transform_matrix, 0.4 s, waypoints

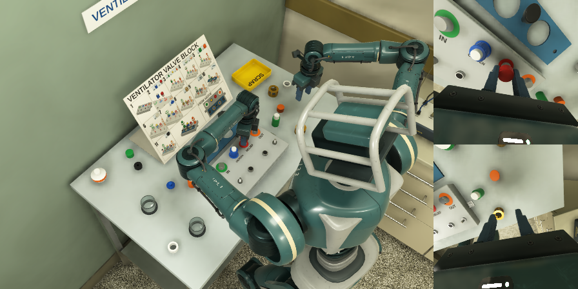R 439 -303 152, 1 -1 -100, 9 -100 1, 41. L 452 -38 69, -1 0 -100, 64 -77 0, 28. Base. Camera -213 564 1299, 47 -33 -82, -59 -81 -1
right matrix: 0.996 0.088 0.005 0.439 0.088 -0.996 -0.006 -0.303 0.005 0.006 -1.000 0.152; gripper: 0.041
left matrix: 0.771 0.637 -0.006 0.452 0.637 -0.771 0.001 -0.038 -0.004 -0.005 -1.000 0.069; gripper: 0.028
base: 0.000 0.000 0.000

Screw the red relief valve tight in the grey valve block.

right matrix: 0.996 0.088 0.005 0.440 0.088 -0.996 -0.006 -0.303 0.004 0.006 -1.000 0.151
left matrix: 0.875 0.485 0.000 0.454 0.485 -0.875 -0.004 -0.038 -0.001 0.004 -1.000 0.066; gripper: 0.039
